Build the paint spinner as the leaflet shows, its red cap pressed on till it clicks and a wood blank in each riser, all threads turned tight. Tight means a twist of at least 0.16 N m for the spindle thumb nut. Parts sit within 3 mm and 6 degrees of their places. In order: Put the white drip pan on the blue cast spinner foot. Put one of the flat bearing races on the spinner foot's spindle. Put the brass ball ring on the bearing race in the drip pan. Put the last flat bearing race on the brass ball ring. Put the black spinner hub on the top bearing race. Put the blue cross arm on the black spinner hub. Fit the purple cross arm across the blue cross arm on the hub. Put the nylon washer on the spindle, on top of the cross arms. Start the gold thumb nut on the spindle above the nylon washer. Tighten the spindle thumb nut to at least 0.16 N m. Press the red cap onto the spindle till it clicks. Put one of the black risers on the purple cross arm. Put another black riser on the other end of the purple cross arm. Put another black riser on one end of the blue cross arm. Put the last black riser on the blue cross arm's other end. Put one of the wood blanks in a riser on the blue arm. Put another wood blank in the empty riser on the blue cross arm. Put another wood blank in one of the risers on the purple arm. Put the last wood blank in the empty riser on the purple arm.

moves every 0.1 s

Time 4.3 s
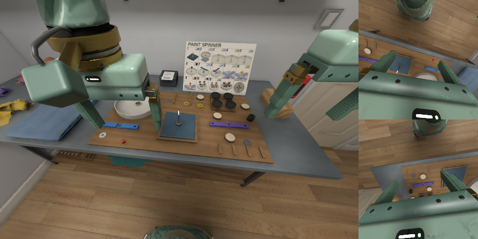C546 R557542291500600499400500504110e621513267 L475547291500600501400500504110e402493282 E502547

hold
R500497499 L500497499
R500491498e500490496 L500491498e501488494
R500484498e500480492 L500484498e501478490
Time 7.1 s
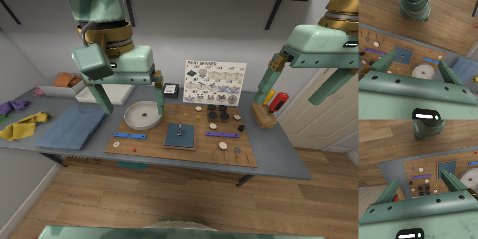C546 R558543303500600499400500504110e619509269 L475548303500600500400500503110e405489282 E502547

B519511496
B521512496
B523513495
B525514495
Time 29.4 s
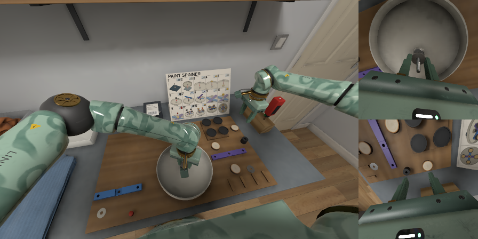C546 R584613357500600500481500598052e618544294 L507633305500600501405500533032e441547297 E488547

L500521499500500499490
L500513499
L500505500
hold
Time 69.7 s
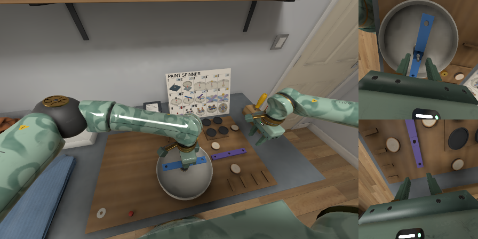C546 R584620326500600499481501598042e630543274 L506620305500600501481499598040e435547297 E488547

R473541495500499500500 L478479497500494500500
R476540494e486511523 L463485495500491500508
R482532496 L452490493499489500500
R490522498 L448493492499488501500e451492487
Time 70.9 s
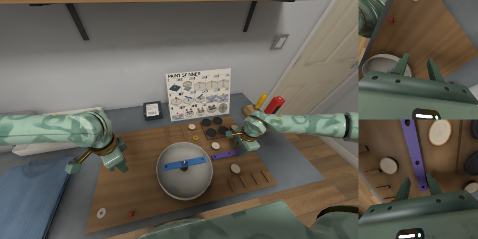C546 R573641324500600499480501598042e623550285 L444610298501600501435500576048e379536268 E488547

L448501492500488501500
L451502493500489501500
L461501495499491501500
L473501497499494501500
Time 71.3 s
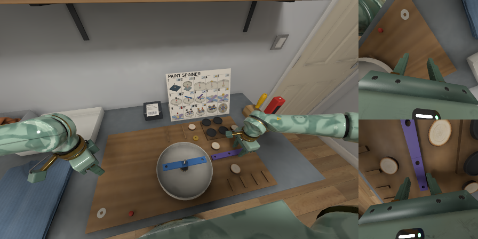C546 R573641324500600499480501598042e624550285 L423611295501600501424500565048e368537250 E488547

L486501498500497501500
hold
hold
L500500500
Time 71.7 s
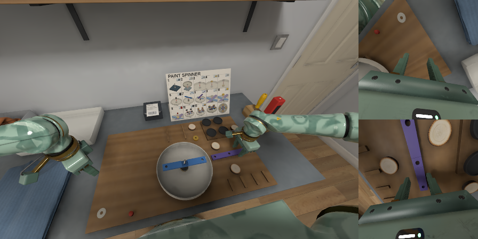C546 R573641324500600499480501598042e623550285 L420611294500600501422500563048e367537247 E488547

R500501500
R499510502
R498518504
R499517503
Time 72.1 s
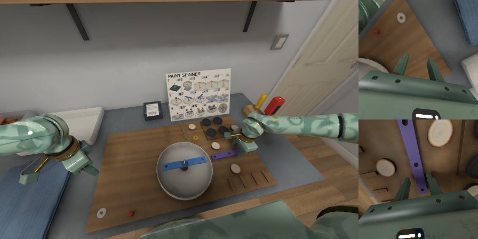C546 R573645325500600499480501598042e622552287 L420611295500600501422500563048e367537247 E488547

R500512502
R500506500
hold
hold
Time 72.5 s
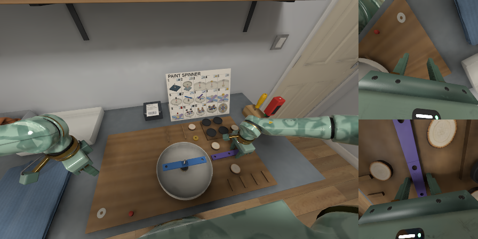C546 R573648325500600499480501598042e621553288 L420611295500600501422500563048e367537247 E488547

R500500499500499500470
hold
R500499500500500500500
hold
hold
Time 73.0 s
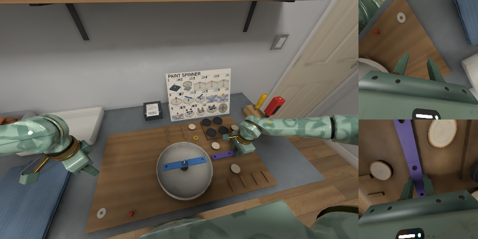C546 R573648325500600499479501598025e621553288 L420611295500600501422500563048e367537247 E488547

R500500500
hold
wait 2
R500488499
R499475499
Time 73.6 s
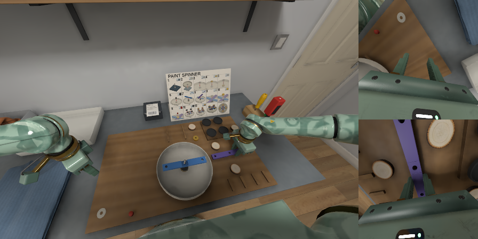C546 R573645325500600499479501598025e621552287 L420611294500600501422500563048e367537247 E488547

R496464498500497500500
R490457497500493500500
R478459495500486500500
R466464493499478500500
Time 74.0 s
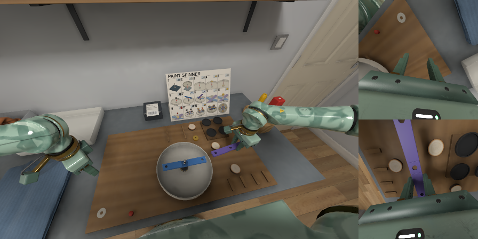C546 R567629324500600500468500595025e623547286 L420611295500600501422500563048e367537247 E488547

R458472491499473500500
R453478490500471500500
R451483490500469500500e472493532
R451486490500468501500e468492532
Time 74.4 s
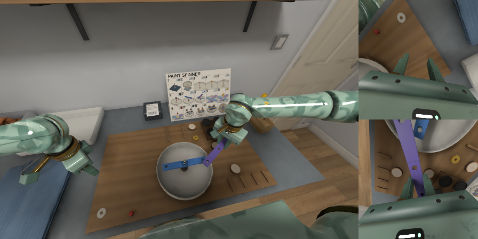C546 R545618320500600500426501567025e614544298 L420611295500600501422500563048e367537247 E488547

R450489489499468501500
R450492489499468500500
R450495490500468501500
R449497489500467501500
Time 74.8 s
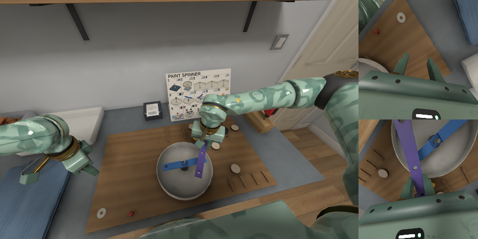C546 R522615315500600499403501523025e596542312 L420611295500600501422500563048e367537247 E488547

R451499489500468501500
R455502491499472501500
R466505493499479501500
R479506495500486501500
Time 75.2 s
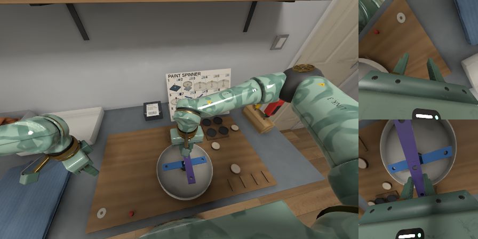C546 R505617311500600498401500485025e576541319 L420611295500600501422500563048e367537247 E488547

R491504498500493501500
hold
hold
hold
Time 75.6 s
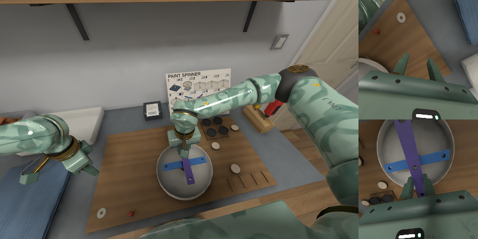C546 R504618311500600498402499481025e573542320 L420611295500600501422500563048e367537247 E488547

R500504500501500500500
R500508500
R500510500501501500500
R500512500
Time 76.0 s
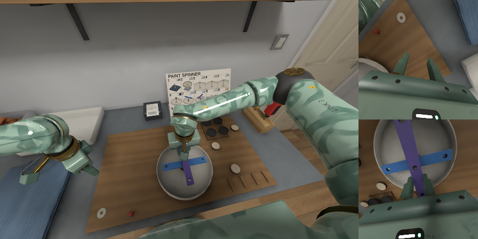C546 R503621311500600499402500482025e573544320 L420611295500600501422500563048e367537247 E488547

R501514500
R501514500
R500513500
R500510500
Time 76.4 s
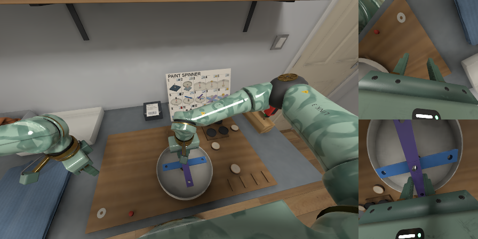C546 R504627311500600499402500482025e572547319 L420611295500600501422500563048e367537247 E488547

R500509499
R501510500
R501509500
hold
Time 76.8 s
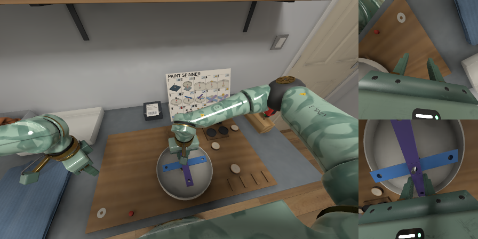C546 R504630311500600498402499482025e572549319 L420611295500600501422500563048e367537247 E488547

hold
hold
R500501500501500500515
R500500500500500500500
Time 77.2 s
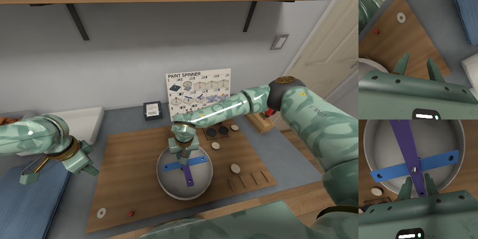C546 R503630311500600498402499482040e572549319 L420611295500600501422500563048e367537247 E488547

R500499500
hold
hold
hold
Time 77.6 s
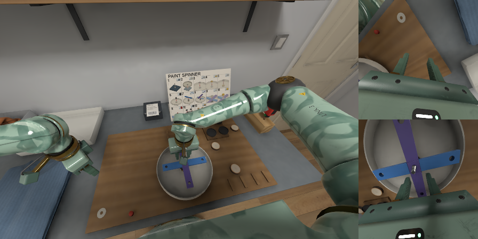C546 R503629311500600498402499482040e572549319 L420611295500600501422500563048e367537247 E488547

hold
hold
R502492500 L501505492500497500500
R506484502500502500500 L503512483500494500500
R517482508500505500500 L504520473500491500500
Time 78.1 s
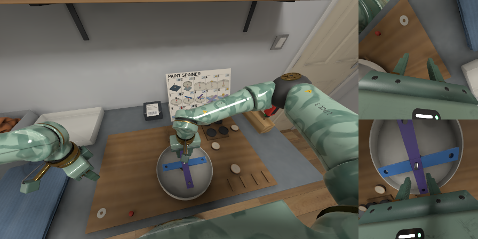C546 R506625312500600498401499484040e574547319 L420615290500600501418500558048e366539246 E488547

R528483515500508500500 L506526466500489499500
R537486521500510500500 L507529463500488499500
R542489523500511500508 L506530463500487500500
R543491524500512499500 L506531465500488500500
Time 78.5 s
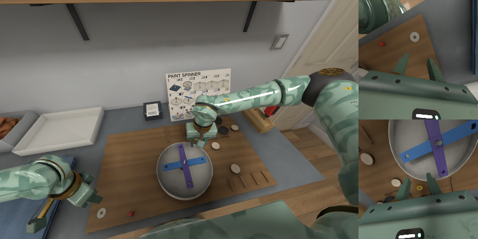C546 R522619322499600499400499500048e590542315 L422629274500600501409500541048e364546239 E488547

R543492524500512499500 L505530468500490500500
R544493525500512499500 L503524477500493500500
R545493525500512499500 L503517486500495500500
R544494525500512499500 L502509494
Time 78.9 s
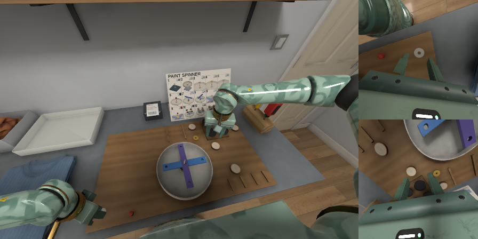C546 R542616333500600499402500519048e604539306 L424639265500600501405500532048e365552237 E488547

R544495525500513499500
R544495525500513500500
R544496524500512500500
R544496525501512499500
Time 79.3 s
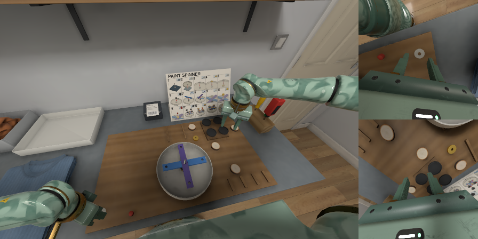C546 R562614344499600499407500537048e613538299 L424639265500600501405500532048e365552237 E488547

R543496524500512499500
R542496524500512499500
R540497523501511499500
R531498518501509499500
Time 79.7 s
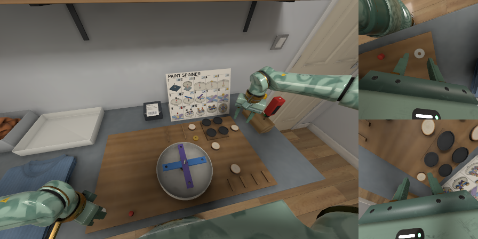C546 R580613354500600499415501553048e617538295 L424639265500600501405500532048e365552237 E488547

R521498512500506499500
R510498506
hold
hold
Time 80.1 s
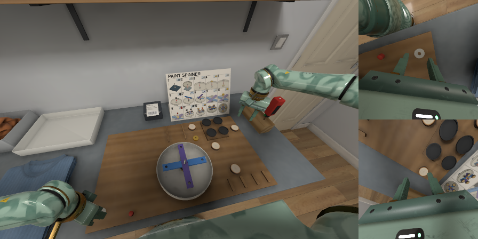C546 R584613357500600499417501556048e617538295 L424639265500600501405500532048e365552237 E488547

R500500499
L499501500
L498509500
L497516500
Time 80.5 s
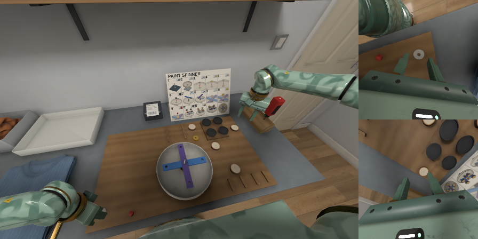C546 R584613357501600499417501556048e617538295 L423642265500600501405500532048e365553237 E488547

L498516500
L499513500
L500510500
L500506500
